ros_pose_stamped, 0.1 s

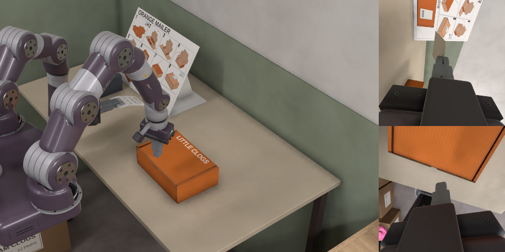R 452 -52 163, 5 10 -99, 49 -87 -6, 0. L 496 306 130, 100 2 -6, 6 0 100, 0. Base. Camera -299 -1301 1349, 46 66 -60, 82 -57 0
right_pose: {position: {x: 0.4518, y: -0.0522, z: 0.1635}, orientation: {x: -0.965, y: -0.254, z: -0.039, w: 0.044}}
right_gripper: {position: 0.0000}
left_pose: {position: {x: 0.4958, y: 0.3062, z: 0.1300}, orientation: {x: 0.512, y: 0.520, z: 0.487, w: 0.480}}
left_gripper: {position: 0.0002}
base: {forward: 0.0000, left: 0.0000, turn_left: 0.000}

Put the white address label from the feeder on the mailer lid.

right_pose: {position: {x: 0.4518, y: -0.0523, z: 0.1635}, orientation: {x: -0.965, y: -0.254, z: -0.040, w: 0.044}}
left_pose: {position: {x: 0.4963, y: 0.2501, z: 0.1309}, orientation: {x: 0.515, y: 0.521, z: 0.486, w: 0.477}}
left_gripper: {position: 0.0000}
base: {forward: -0.0001, left: -0.0001, turn_left: 0.000}
